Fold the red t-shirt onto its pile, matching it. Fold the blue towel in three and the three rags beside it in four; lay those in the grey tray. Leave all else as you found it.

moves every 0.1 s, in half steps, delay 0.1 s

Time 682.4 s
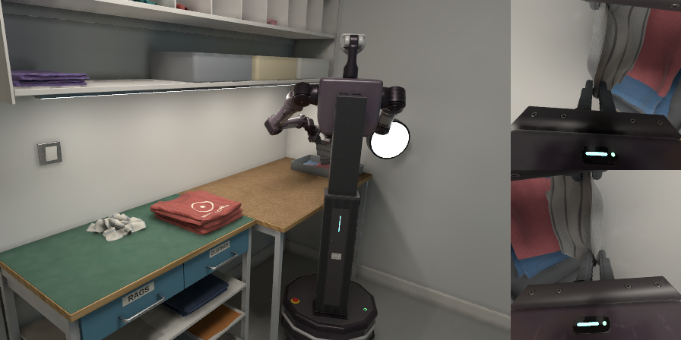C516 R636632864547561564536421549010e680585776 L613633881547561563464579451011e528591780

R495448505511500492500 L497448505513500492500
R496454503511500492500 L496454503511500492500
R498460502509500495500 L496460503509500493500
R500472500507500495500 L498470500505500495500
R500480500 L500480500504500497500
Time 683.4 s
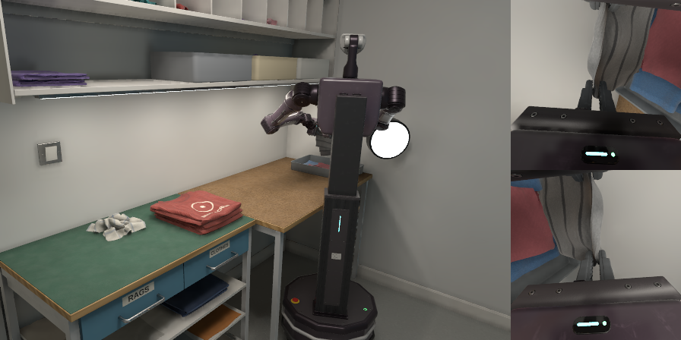C516 R634619866551550570530414541010e680580779 L611619883551550570470587460011e523590777

hold
hold
hold
hold
hold
hold
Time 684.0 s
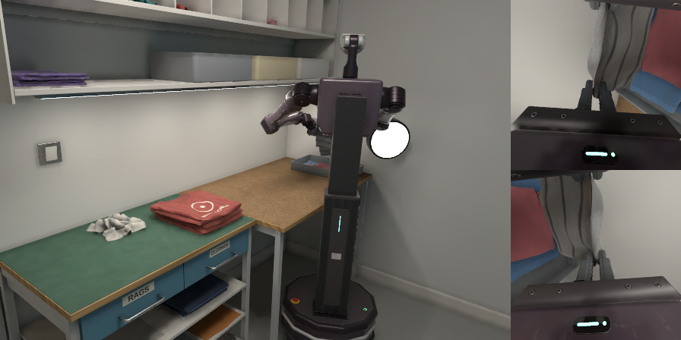C516 R634619866551550570530414541010e680580779 L611619883551550570470587460011e523590777

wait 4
B500500506
B499500518
B499499533
B499499546
B499499556
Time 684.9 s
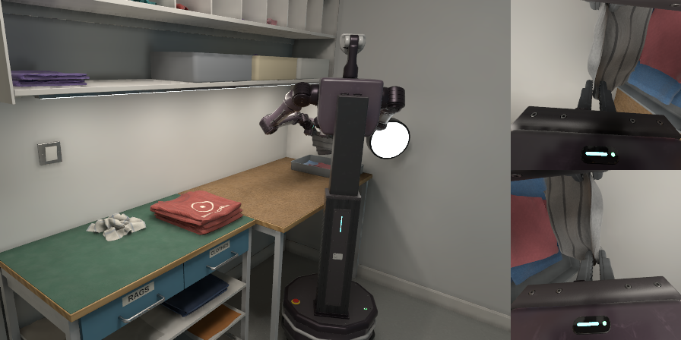C516 R626619867547550572528414542010e676580782 L602619882548550572472586458011e520590772

B498499564
B498499569
B498499571
B498499569
B498499564
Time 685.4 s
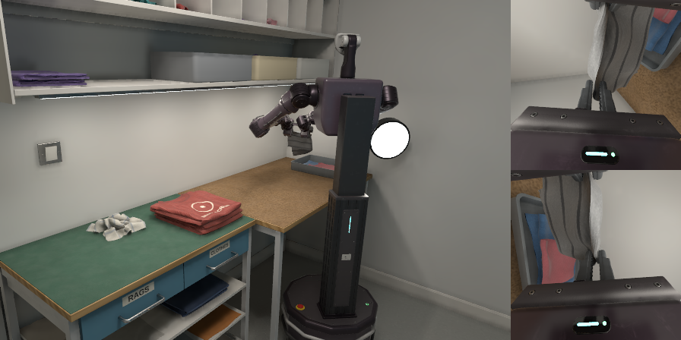C516 R586619864528550582516414548010e656580795 L559619873529550582484587453011e507590746

B498499556
B498499546
B499499534
B500499519
B500500508
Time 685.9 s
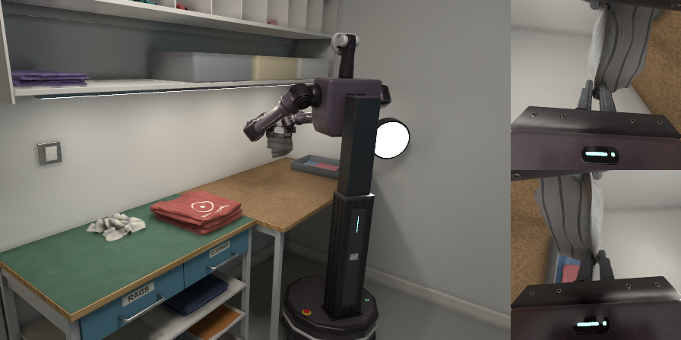C516 R555619854512550586506414550010e638580800 L527619858512550586493587450011e501590724

B499500510
B497500522
B496499537
B495499549
R501496494 B494500559
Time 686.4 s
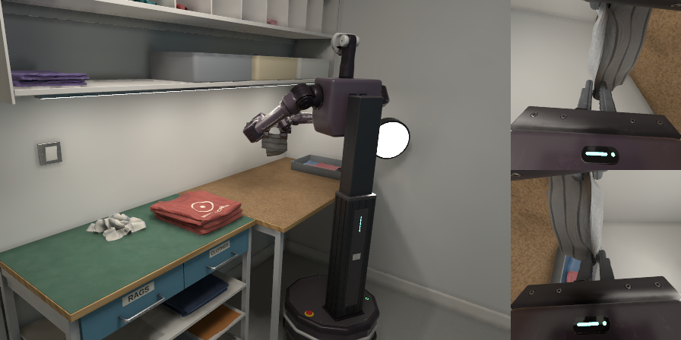C516 R545619849505550586503414550010e631580801 L517619851505550586497586450011e500590714

B493500566
B493499570
B493498572
B493499572
B493499569
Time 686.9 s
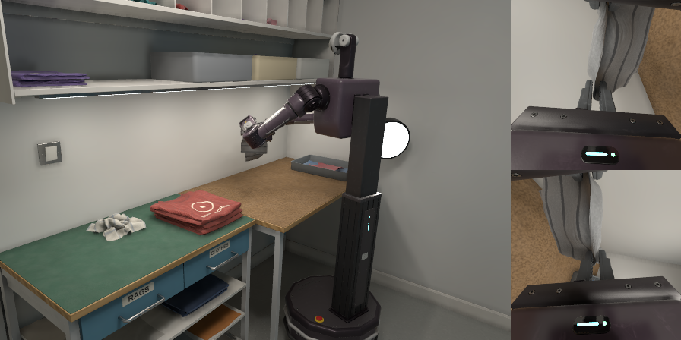C516 R512619823483550585490414549010e608580799 L485619817483550585510587451011e503590682

B494499562
B495499554
B496500544
B497500531
B498500518
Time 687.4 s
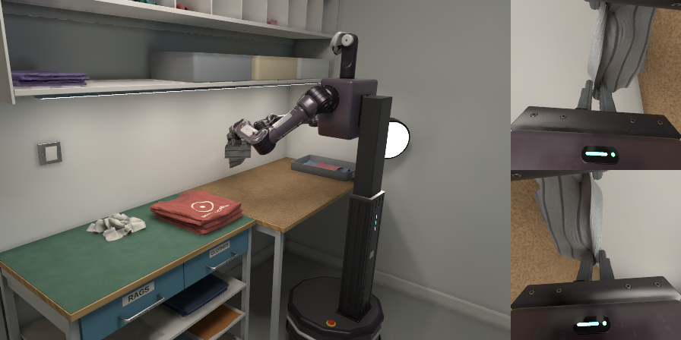C516 R490619794464550579479414546010e588580792 L464619783465550579521587454011e513590655

hold
hold
hold
hold
hold
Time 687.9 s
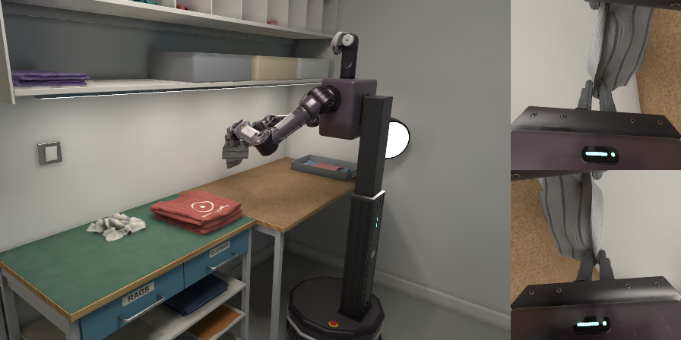C516 R487619790462550578478414545010e586580791 L462619778462550578522586455011e515590651

hold
hold
R504498502 L504498502
L504498502
hold
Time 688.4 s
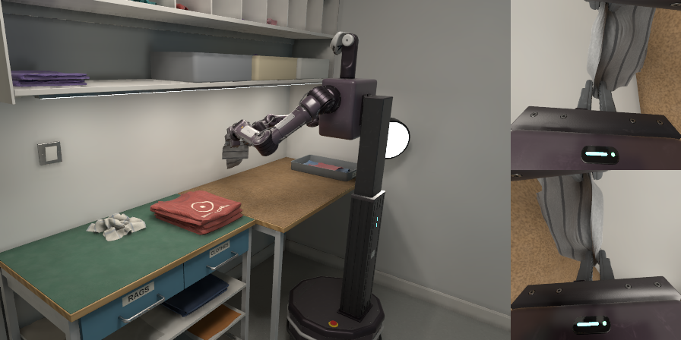C516 R487619790462550578478414545010e586580791 L462619778462550578522587455011e515590651

hold
hold
hold
hold
hold
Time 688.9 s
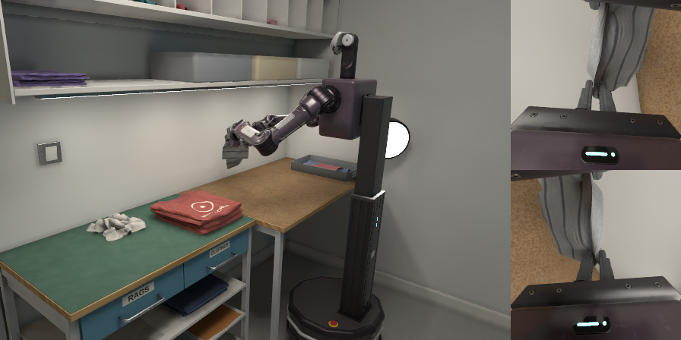C516 R487619790462550578478414545010e586580791 L462619778462550578522587455011e515590651

hold
hold
hold
hold
hold
R505504504500496500500 L506502501500496500500
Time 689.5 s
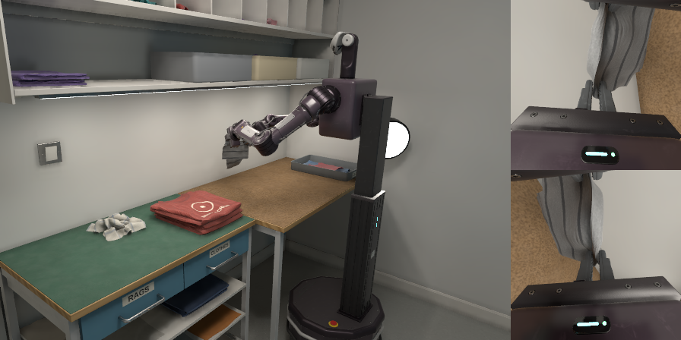C516 R487619790462550578478414545010e586580791 L462619778462550578522587455011e515590651

R507508510500492500500 L511508502500492500500
R509512516500488500500 L518514504500488500500
R510516520500484500500 L519516506500484500500
R511520522501480502500 L520518508501480502500
R512522523500478503500 L524522505501478502500
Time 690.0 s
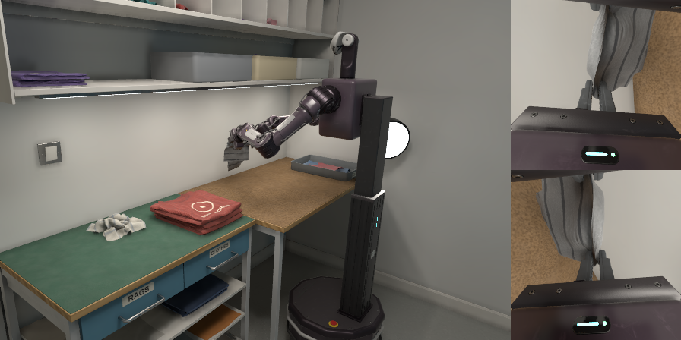C516 R489622794454550573473413542010e589579796 L465622779454550573527587458011e517592652

R512526523500478500500 L524524505498478501500
R512524523500478500500 L525524507498478501500
R512526523500480500500 L526528508500478500500
R516530526500482500500 L527530510501480502500
R516532526500482500500 L528532512501482502500
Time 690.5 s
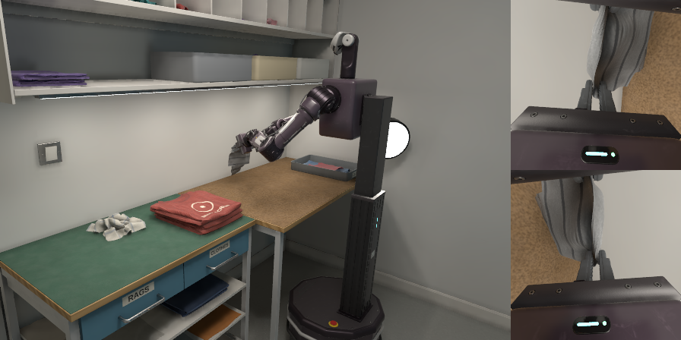C516 R491630800440550563465413535010e596571808 L471630781440550562535587464011e521598656

R516532526500482500500 L529532513500482500500
R518532524500484500500 L529532513500482500500
R516534523500484500500 L527532513500484500500
R512538516500490500500 L519536506500490500500
R508540504500494500500 L511540502
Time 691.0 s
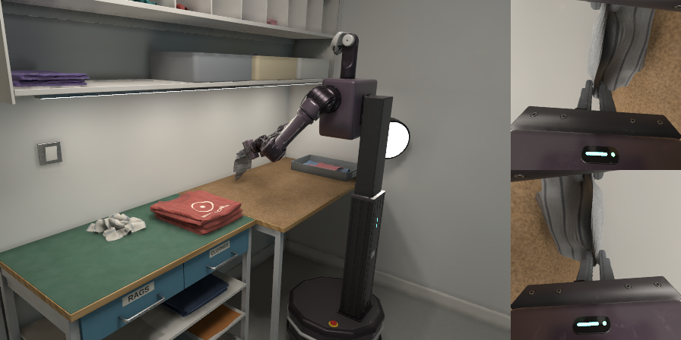C516 R495640807431549553460413530010e600563814 L478640784431550552540587470011e524601666

R511538492498498497500 L511538492499498498500
R520532483 L521532485498498497500
R531522478496500495500 L531524478496500495500
R538518475495500494500 L537520473495500494500
R538520475494500492500e510508503 L539518472494500492500
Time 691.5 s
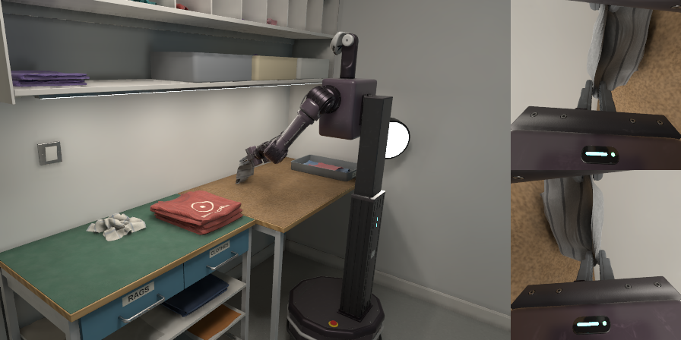C516 R500649804432553550457415531010e600565813 L483649781432553550543585468011e527603667

R537524473494500492500e508510501 L537524473494500492500
R536526474494500492500e510516500 L535526473494500492500
R536528474493500490500e510516500 L536526474494500492500
R534528475493500490500 L534528475493500490500
R532530477493500490500 L532532477493500490500
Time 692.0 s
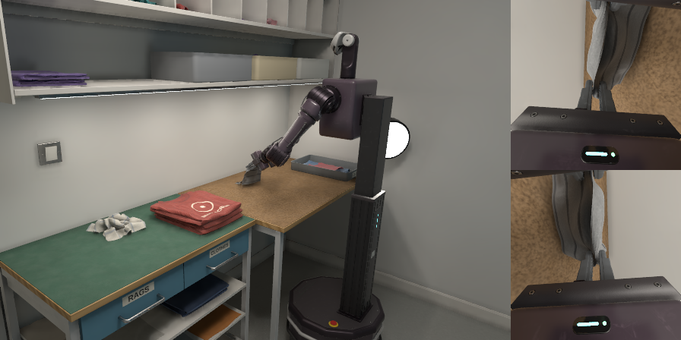C516 R510656797436562546450421536010e603568814 L493656774436561547549579464011e529605661

R532534477493502490500 L532532477493500490500
R532532477493500490500 L532532477493500490500
R532534477494500492500 L531534478493500490500
R531534478494500492500 L532534477494500492500
R531534478494500492500 L532534477494500492500
